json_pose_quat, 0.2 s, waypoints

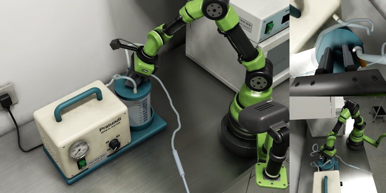R 382 -13 207, 47 9 -88, 19 -98 0, 24. Camera 161 897 1048, 14 -70 -70, -99 -15 -4
{"arm": {"position": [0.382, -0.013, 0.207], "rotation": [0.024, -0.964, -0.094, -0.248], "gripper": 0.024}}

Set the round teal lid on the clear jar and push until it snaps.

{"arm": {"position": [0.381, -0.013, 0.198], "rotation": [0.023, -0.964, -0.095, -0.247], "gripper": 0.000}}
